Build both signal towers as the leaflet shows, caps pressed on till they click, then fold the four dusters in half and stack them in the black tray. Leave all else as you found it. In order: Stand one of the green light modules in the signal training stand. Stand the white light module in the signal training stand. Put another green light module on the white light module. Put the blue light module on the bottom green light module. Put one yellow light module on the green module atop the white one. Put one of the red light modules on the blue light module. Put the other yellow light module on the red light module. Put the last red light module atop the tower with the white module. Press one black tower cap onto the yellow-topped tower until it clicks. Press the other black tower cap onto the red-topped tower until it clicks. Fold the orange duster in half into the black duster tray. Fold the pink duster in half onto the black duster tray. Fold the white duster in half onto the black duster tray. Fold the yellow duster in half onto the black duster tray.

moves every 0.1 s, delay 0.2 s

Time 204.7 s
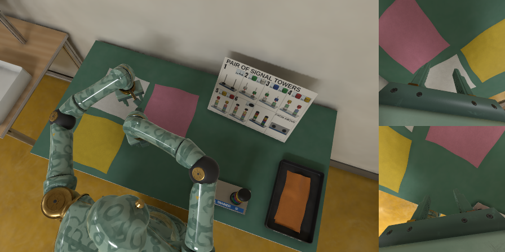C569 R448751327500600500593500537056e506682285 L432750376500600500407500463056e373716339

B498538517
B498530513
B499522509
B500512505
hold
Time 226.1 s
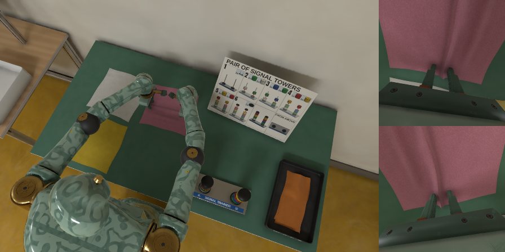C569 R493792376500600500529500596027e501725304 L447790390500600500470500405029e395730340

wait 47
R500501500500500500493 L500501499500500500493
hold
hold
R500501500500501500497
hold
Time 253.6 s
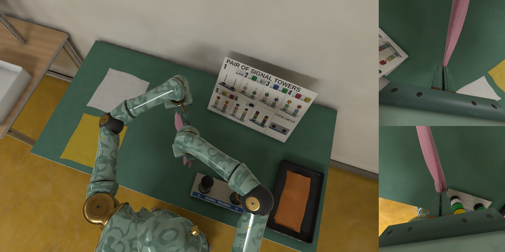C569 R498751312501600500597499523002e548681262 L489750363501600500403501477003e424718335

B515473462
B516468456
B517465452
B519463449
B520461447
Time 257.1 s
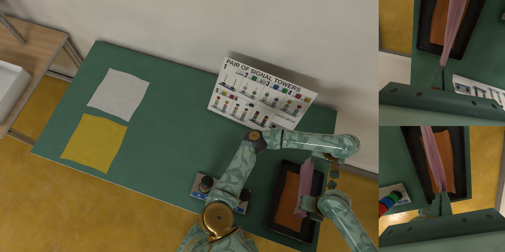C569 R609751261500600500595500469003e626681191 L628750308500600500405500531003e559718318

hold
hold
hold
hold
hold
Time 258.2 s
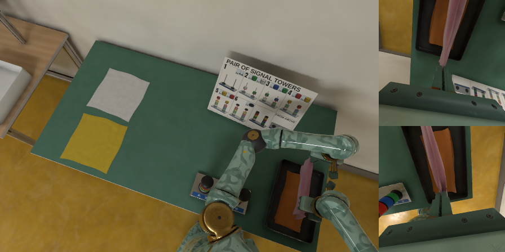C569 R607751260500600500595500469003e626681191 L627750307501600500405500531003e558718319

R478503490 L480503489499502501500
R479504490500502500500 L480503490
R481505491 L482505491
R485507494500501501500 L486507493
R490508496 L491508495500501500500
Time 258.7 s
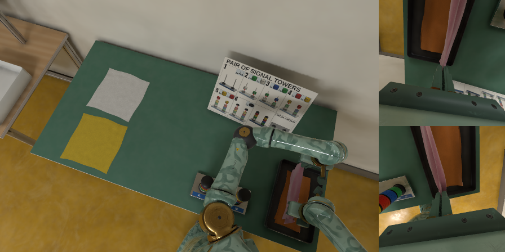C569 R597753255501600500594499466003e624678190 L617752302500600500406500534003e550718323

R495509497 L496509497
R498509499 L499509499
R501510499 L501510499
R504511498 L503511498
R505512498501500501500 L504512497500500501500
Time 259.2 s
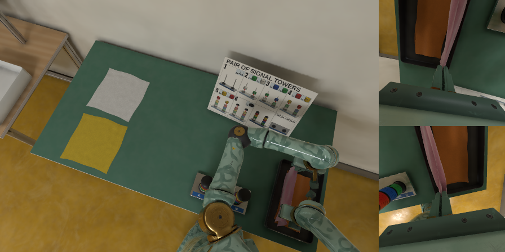C569 R592757253500600500594500466003e624679192 L612757300500600500406500534003e546721324

R504513498 L505512498501500502500
R504512498501500502500 L505511498501500502500
R504511498501500503500 L504511498501500502500
R507511497501500503500 L506511498501500503500
R508510496502501504500 L508510497502500504500
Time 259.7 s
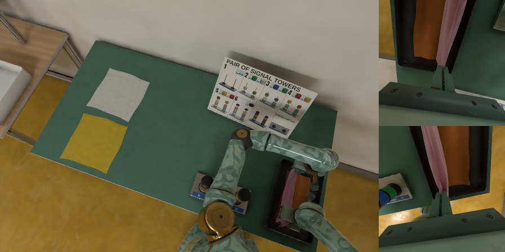C569 R594764252498600501594502466003e627683191 L615763299498600501406498534003e549725322

R509509496502501505500 L509508496502500504500
R509509496502500505500 L509507496502501504500
R509508496502500504500 L509508496502501505500
R508508496502500504500 L508508496502500505500
R505505497501500503500 L505505497
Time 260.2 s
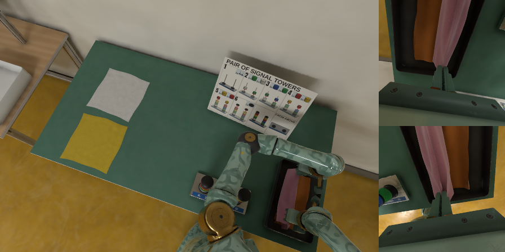C569 R599770251490599504593511466003e634690187 L619769297490599504407490534003e556726318

L501501499
hold
hold
hold
hold
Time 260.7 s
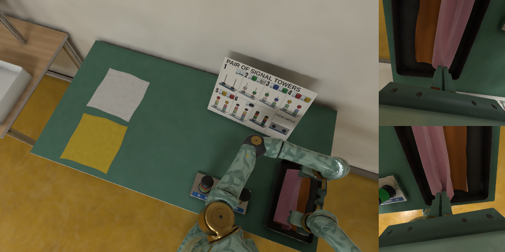C569 R601772250486599505593515466003e637693184 L622771296486599505407485534003e561726316

L500500500
R500500499
hold
hold
hold
hold
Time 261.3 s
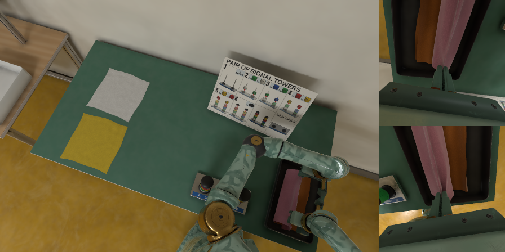C569 R601772249486599505593515466003e637693184 L622772297486599505407485534003e561727316

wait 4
R498497500500500499500 L499497500500500499500
R497494501499500498500 L498494500499500498500
R495490502499500497500 L495490501499500497500e493500504
R494487502499500496500 L494488502499500497500
R493486502498500496500 L493486502498500496500
R492485502498500496500 L493485502498500496500
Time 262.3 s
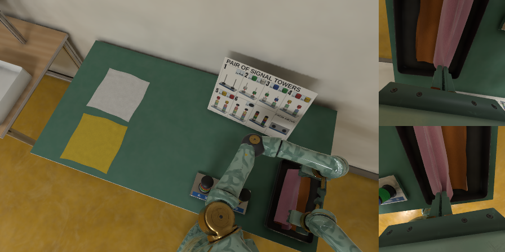C569 R600770250488599505593512466003e636690185 L621769297489599504407488534003e559726317

R492485503498500496500 L492485503499500496500
R491485503498500496500 L491485503499500496500
R490486503499500497500 L490486503499500497500
R489487504499500497500 L489487503499500498500
R488490504 L488490504499500498500
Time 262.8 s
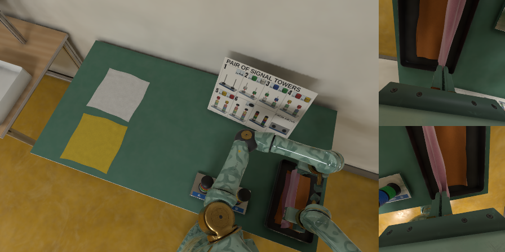C569 R596762251496600501594504466003e629683189 L617761298497600502406496534003e552724321

R486493504500500499500 L487493505499500499500
R487496505500500499500 L487496504
R489499504 L488499503
R491501503 L491500503
R493501502 L494501502
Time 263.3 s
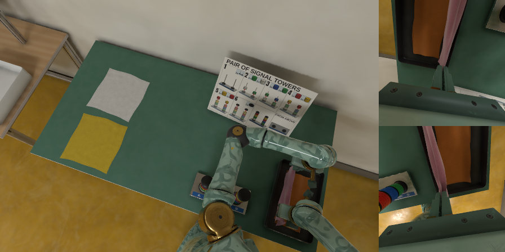C569 R589758254500600500594500466003e623679193 L610757301500600500406500534003e544721324

L496501501
hold
hold
hold
hold
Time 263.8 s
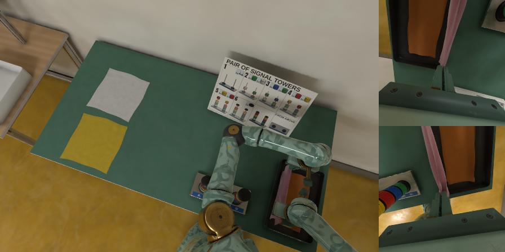C569 R586758255500600500594500466003e621679195 L607757302500600500406499534003e541721325

hold
hold
hold
hold
hold
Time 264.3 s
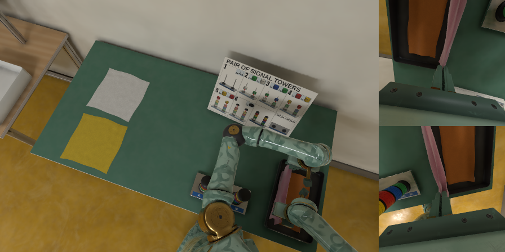C569 R587758255500600500594500466003e621679195 L607757302499600500406499534003e541721325

hold
hold
hold
hold
R500502500 L500501500500500499500
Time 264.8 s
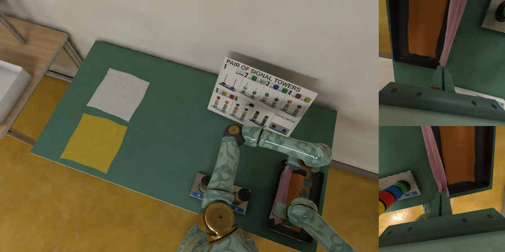C569 R587758255500600500594500466003e621679195 L607757302499600500406499534003e541721325

R500504500 L500503500
R500506499 L500506500
R500508499 L500508499
R501510499 L501510499
R502511499 L502510499
R504510498501500501500 L503509498500500501500
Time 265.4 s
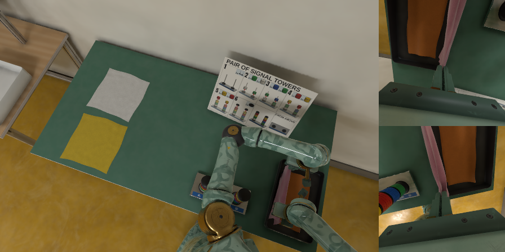C569 R587761255500600500594500466003e621681195 L608760302500600500406500534003e541723325

R505508497501500502500 L505508497501500502500
R508506496501500503500 L508506497501500503500
R510504496502500503500e510503492 L510504496501500503500
R510503495501501503500 L510502496502500503500
R510502495501500503500 L510501496502500503500
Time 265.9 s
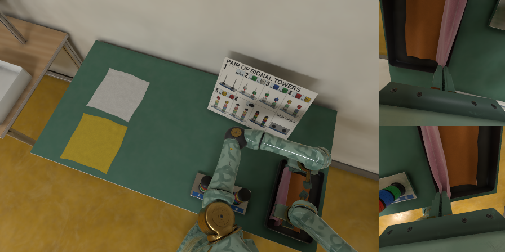C569 R590766254497600501594503466003e625684194 L610765301497600501406497534003e545726324

R510501495501500503500 L511501495501501503500
R511501496501500503500 L511501495501500503500
R511502496501500504500 L510502496502500503500
R510503495501500504500 L510503496502500503500
R510504495502500504500 L510504496502500503500
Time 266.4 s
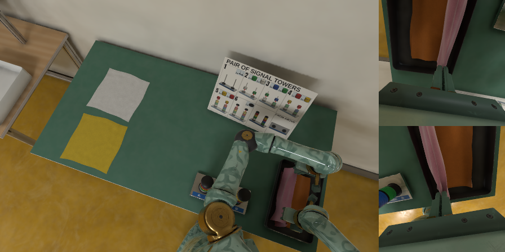C569 R596767252491600503594510466003e631687188 L616767298490599503407490534003e554725320

R509505496502501504500 L510504496501500503500
R508505496501500503500 L508504496501500503500
R507504497501500503500 L507504497502500503500
R505503498 L505503498501500502500
R503502498501500502500 L503502498500500502500
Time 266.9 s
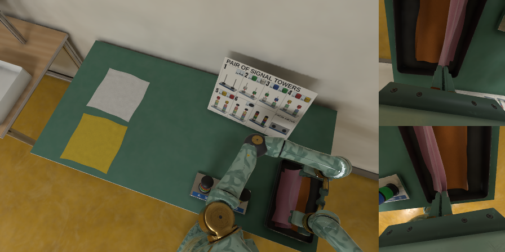C569 R601770249484598506592517466003e638692183 L622769296484599506407483534003e562724316

L501501499
hold
hold
hold
hold
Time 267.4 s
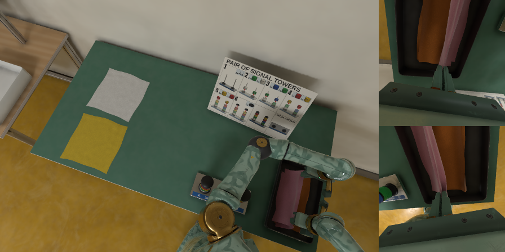C569 R603771249481598507592521466003e640694180 L624770296481598507408480533003e565724314

hold
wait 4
R501502499 L501501499501500501500
R503503498500500501500 L502503498
R505505497500500502500 L504505498501500502500
R505506496501499503500 L504506497501500502500
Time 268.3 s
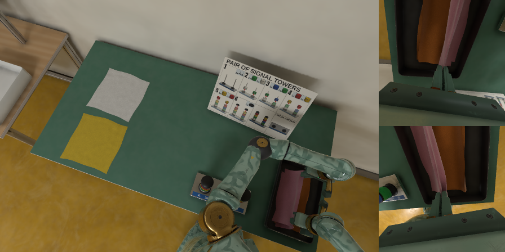C569 R603772249481598507592521467003e640694180 L624771296480598507408479533003e565724313

R507508496501499503500 L505507496501499503500
R508508495501499503500 L506508496501499503500
R507509495501499503500 L506508497502499503500
R507509496501499503500 L505509496502499503500
R507509496501499504500 L505509496502499503500
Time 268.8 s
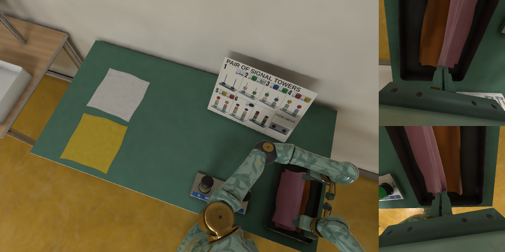C569 R607776247475596508591526468003e643699177 L627775294475596509409474532003e570725310

R508509495501499504500 L506509497502499503500
R507509495501499503500 L506509497501499503500
R506509495501499503500 L505509496501499503500
R506510496501499503500 L504510497501499503500
R507510496501499503500 L504510497501499503500
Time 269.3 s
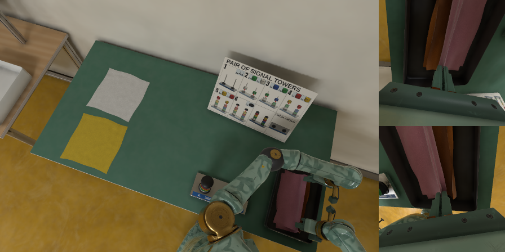C569 R611781245469594510590533471003e646706172 L630780292468594510410467529003e576727304

R506509496501499502500 L504508496501499502500
R504508496 L504507497501500501500
R503505497500500501500 L502505498
R501503498 L501503499e502506496
R500502499 L501502499
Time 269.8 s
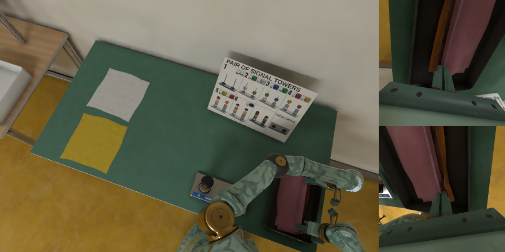C569 R615786243465593511589537473003e648712169 L633785291464593511411462527003e581730298

hold
hold
hold
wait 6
R500498499500500500510 L500497500500499500510
R500496499500499500521 L500496500500499500522
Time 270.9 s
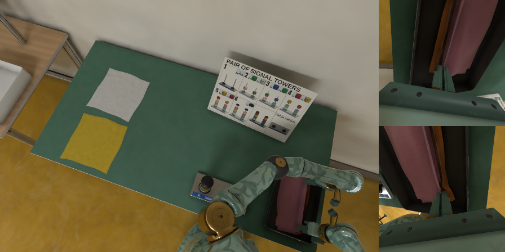C569 R615787242464593511589537473003e648713168 L633786290464593511411463527003e581731296

R501495499 L500496499
R501496499 L501496499
R501497499 L502496499
R502496499 L502496499
R504494499 L503494498
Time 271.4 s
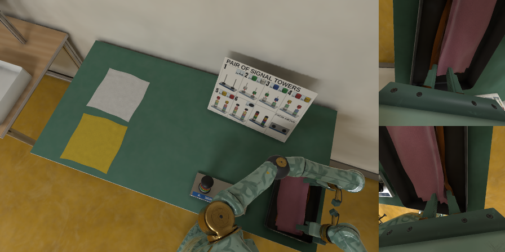C569 R616785242464593510589537473024e648712168 L634784290464593511411463526025e581730296

R505491498 L505491498
R506487497500500498500 L507487497499500498500
R508483497499500496503 L508483497499500496503
R506480498498500495500 L506480498499500495500
R504477499498500494505 L505477499498500494504
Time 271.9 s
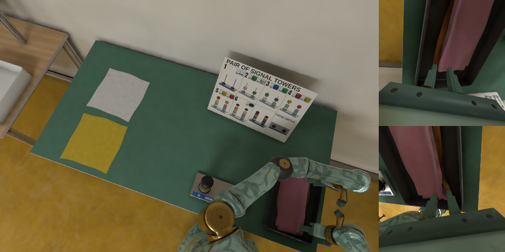C569 R619780241466594510590535473024e649709166 L637780289466594510410465527025e583728295

R500475504498500492500 L501475504497500493500
R496473509498500491505 L496474509497500492505
R492473514497501491500 L492474513497500491500
R490476516497501492505 L491476515498500492505
R489479518498500493500 L490478518498500493500
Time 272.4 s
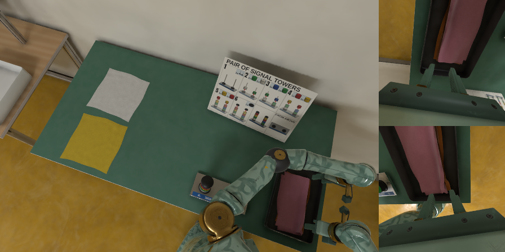C569 R619767243480598507594521472037e646697169 L637766292479598506407478528037e579721301

R487480519498500493505 L488480519497501494505
R485481521498501493500e476480526 L487482520497501494500
R486482521498501494504 L487483520498501494505
R488484518498501495500 L488484518499501494500
R489486515499501495505 L490486515499500495505
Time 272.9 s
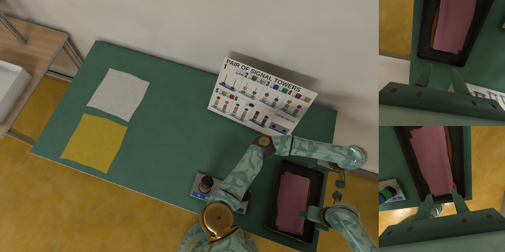C569 R612756254493600502595507470051e635685183 L631755302493600502405493530052e567718313

R492490511 L493490511499500497500
R495494506500500498500e495501506 L496494506
R498497503 L499497502
L499499501500500500500
L499499500
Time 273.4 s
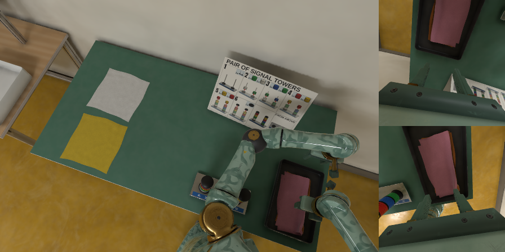C569 R608751261500600500595500469056e627682191 L627750308499600500405499531057e559717318

hold
hold
hold
hold
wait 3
B499503504
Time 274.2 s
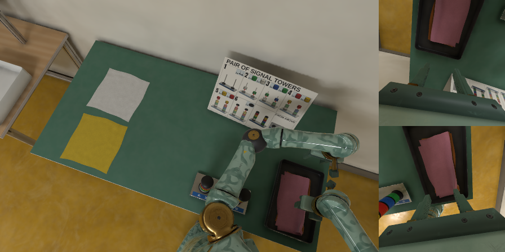C569 R608751261500600500595500469056e626682191 L627750309500600500405499531057e559717318

B496508511
B492514520
B488520528
B485525536
B482529542
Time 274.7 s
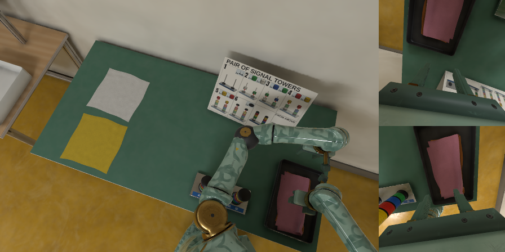C569 R601751267499600500596501473056e623682197 L617750316499600500404499526057e551717322

B480534547
B478537552
B476539556
R498499499 B475539557
B475540557
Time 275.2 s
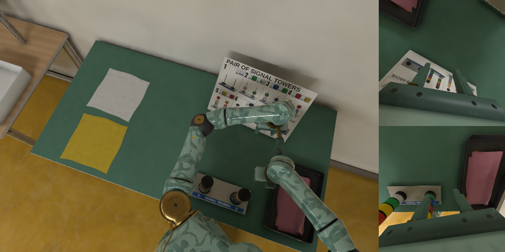C569 R566751290500600500600500491056e602682223 L574750341499600500400499508057e510717334

B475541558
B476539556
B478536552
B480533547
B483529541
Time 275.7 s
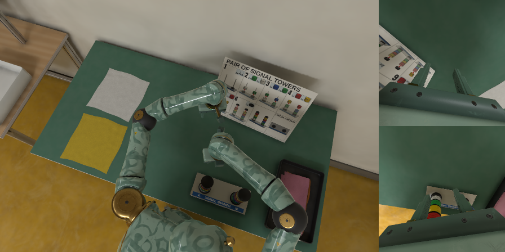C569 R519751308500600500599500513056e570682251 L516750360500600500401500487057e455717339

B486525535
B489519527
R502500499500500500500 L502499499500500500500 B492513518
B496507509
B499503503
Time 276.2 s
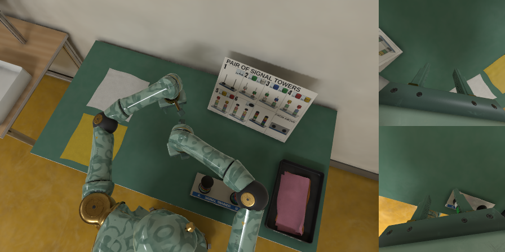C569 R489751314500600500596500526056e544682265 L479750365500600500404500473057e418717335

B500505501
B499510502
B499515503
B499521504
B498526504
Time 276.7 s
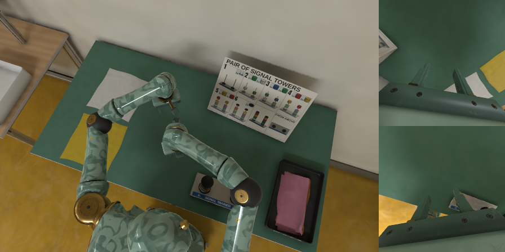C569 R484751316500600500596500528056e539682268 L473750366500600500404500472057e411717335

B498530505
R499499499 B497535507
B497539508
B497543508
L499500500 B496546509
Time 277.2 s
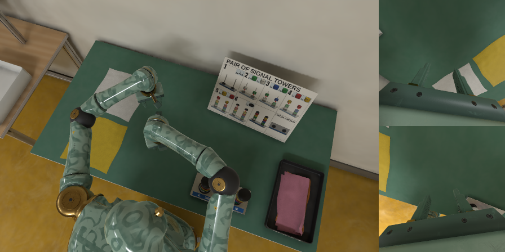C569 R466751323500600500595500530056e524682276 L454750373500600500405500470057e395717341

B496549509
B496552510
B495554511
B495554510
B496555510
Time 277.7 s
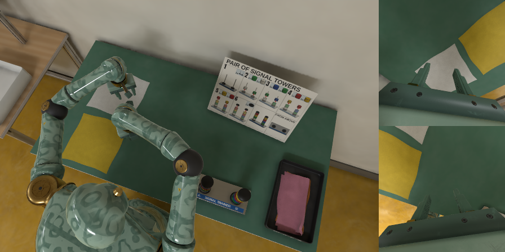C569 R437751334500600500594500533056e497682289 L423750384500600500406500466057e366717349

B496556511
B495555511
B495555511
B496552510
B496552509
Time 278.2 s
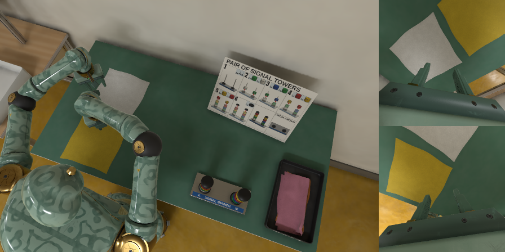C569 R404751346500600500593500537056e465682303 L388750395500600500407500463057e332717358

B496549509
B496546509
B497543509
B497539508
B497534506
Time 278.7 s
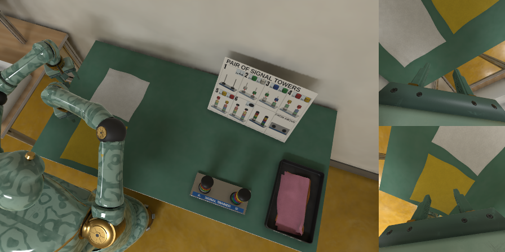C569 R374751355500600500591500540056e436682314 L356750403500600500409500459057e301717364

B498530505
B498526505
B498520504
B499515503
B500510502
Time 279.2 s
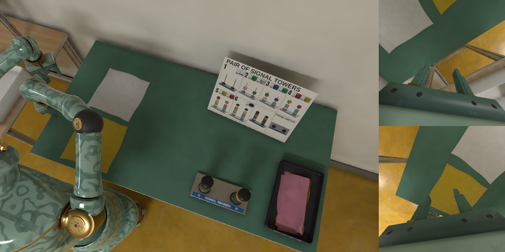C569 R355751360500600500590500543056e417682321 L336750408500600500410500457057e281717368

hold
hold
hold
hold
hold
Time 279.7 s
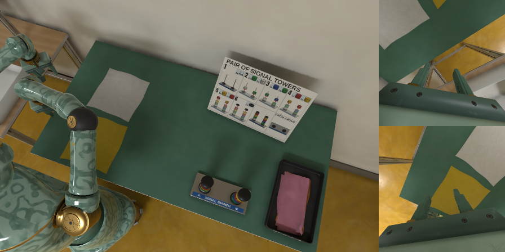C569 R351751361500600500590500543056e412682323 L332750409500600500410500457057e275717369

hold
hold
hold
hold
hold
hold
